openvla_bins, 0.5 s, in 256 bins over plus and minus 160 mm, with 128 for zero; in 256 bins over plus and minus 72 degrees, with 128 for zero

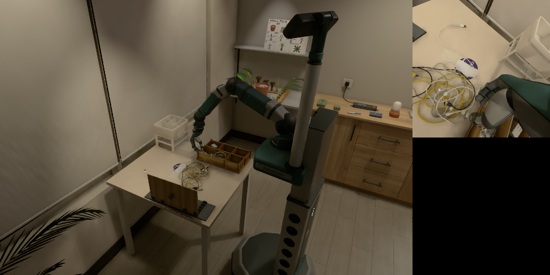R -43 80 1863, 41 90 16, -67 18 72, 26, tips 15 26 124, 23 67 125, 6 67 125. Base. Camera 1151, 0 -86 -51

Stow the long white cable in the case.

112 158 110 129 85 97 58 128 130 129 128 128 128 128 128 128 128 128 128
